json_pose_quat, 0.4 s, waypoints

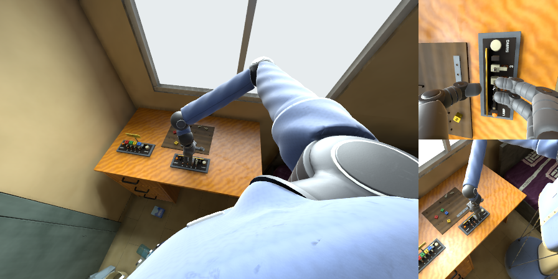R 596 -181 842, 12 -10 -99, -71 69 -15, 24, tips 0 -24 158, 15 22 160, -15 22 160. Base. Head -30 53. Camera 122 -42 1666, 52 -30 -80, -50 -87 0
{"arm": {"position": [0.596, -0.181, 0.842], "rotation": [0.037, -0.389, 0.918, -0.069], "gripper": 0.024, "thumb": [0.000, -0.024, 0.158], "index": [0.015, 0.022, 0.160], "middle": [-0.015, 0.022, 0.160]}, "base": [0.000, 0.000, 0.000], "head": [-0.520, 0.920]}

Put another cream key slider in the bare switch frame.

{"arm": {"position": [0.656, -0.238, 0.842], "rotation": [0.039, -0.163, 0.985, -0.043], "gripper": 0.022, "thumb": [0.000, -0.023, 0.158]}}
